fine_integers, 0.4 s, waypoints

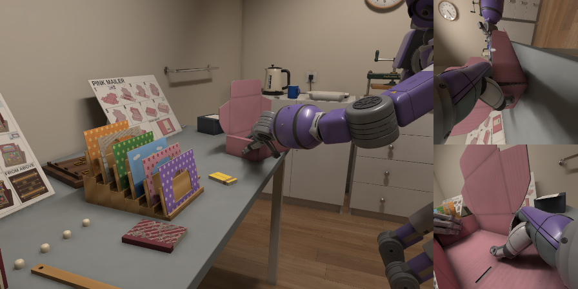R 614 -119 816, 31 77 -55, 92 -10 37, 64, tips 30 14 124, 19 96 124, 4 91 125, -13 87 122. L 640 73 837, 72 -31 -62, 30 95 -12, 10, tips 22 -32 123, 20 -57 123, 4 -59 123, -12 -61 120. Base. Camera 400 1109 1146, 31 -91 -27, -95 -32 0
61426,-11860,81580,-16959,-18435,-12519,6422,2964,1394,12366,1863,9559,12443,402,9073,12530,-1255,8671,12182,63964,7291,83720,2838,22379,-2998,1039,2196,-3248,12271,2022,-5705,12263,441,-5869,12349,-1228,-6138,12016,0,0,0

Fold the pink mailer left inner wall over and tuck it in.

61300,-11047,80538,-16816,-18974,-12097,7454,1529,249,12413,2053,9251,12524,406,9058,12528,-1258,8655,12181,62907,7282,83964,2871,22206,-3175,0,1850,-5964,11070,2009,-4727,11812,394,-5389,12163,-1227,-5909,12014,-5,7,3
